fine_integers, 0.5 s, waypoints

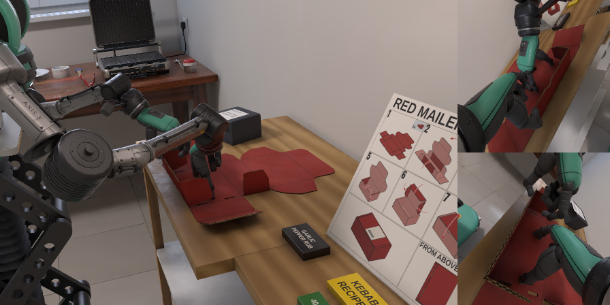R 453 -59 15, 8 2 -100, 2 100 2, 96, tips 15 -9 123, 24 103 125, 7 103 125, -10 40 66, -22 39 59. L 389 20 63, 10 -6 -99, -85 52 -11, 27, tips 15 -19 106, 16 -78 107, 6 -44 74, -10 -40 66, -22 -39 60. Base. Camera 199 -1184 543, 25 90 -36, 95 -30 -8
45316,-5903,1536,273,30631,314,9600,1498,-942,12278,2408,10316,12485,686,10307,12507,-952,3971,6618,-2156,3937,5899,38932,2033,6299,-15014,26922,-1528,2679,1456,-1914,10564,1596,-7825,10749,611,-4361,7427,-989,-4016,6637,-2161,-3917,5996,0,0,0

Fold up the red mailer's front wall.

44934,-6078,474,126,30826,185,8338,1786,-564,12377,2414,10315,12485,999,9913,12704,-953,3974,6631,-2126,3947,5823,40998,2138,6639,-14956,26938,-1586,2860,1504,-1622,10602,1597,-7838,10751,614,-4333,7401,-983,-4015,6678,-2119,-3923,5962,3,-15,0
